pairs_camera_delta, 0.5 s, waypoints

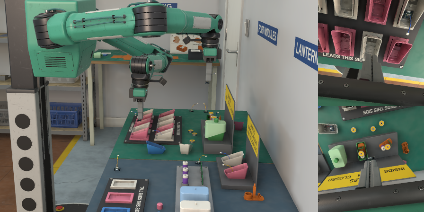R 194 -112 1655, -1 96 27, 6 -27 96, 1. L -76 39 1723, -2 96 27, -6 27 -96, 0. Base. Camera 1382, 1 -96 -27

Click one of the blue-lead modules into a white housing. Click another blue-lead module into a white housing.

R: position x=+0 y=+0 z=+0 grip=-1 | L: position x=-1 y=+35 z=+11 rotation rx=+0.1 ry=-0.2 rz=-0.3 grip=-1 | base forward=+0 left=+0 turn_left=+0.0
